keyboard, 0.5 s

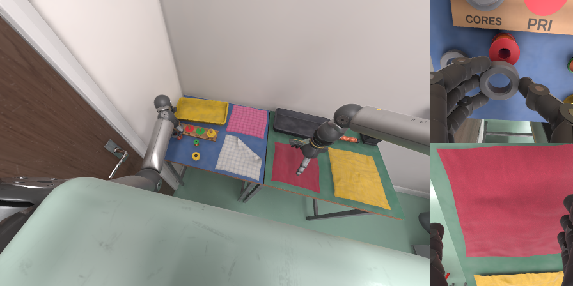R 417 653 308, -1 100 0, 26 0 97, 126, tips 0 -75 145, 23 74 147, 0 74 147, -23 74 147. L -239 698 496, 0 100 0, 97 0 -26, 40, tips 0 27 145, 23 -21 145, 0 -30 147, -23 -21 145. Base. Camera 777, 0 85 52, 100 0 0

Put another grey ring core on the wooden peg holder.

L> r9 w89 x14
